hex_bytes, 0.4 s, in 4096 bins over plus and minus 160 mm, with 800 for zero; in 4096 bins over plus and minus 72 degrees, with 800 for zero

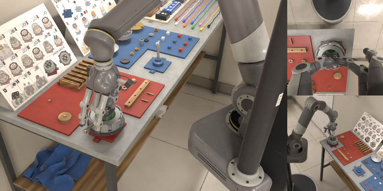R -121 737 876, 0 100 2, -50 1 -86, 8, tips 0 -17 159, 30 94 176, 0 14 161, -30 94 176. Base. Camera 862, 0 61 79, 100 -1 0

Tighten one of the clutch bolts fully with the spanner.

8078597F87F27EF2EEFFF800800800800800800800800800800800800800800800
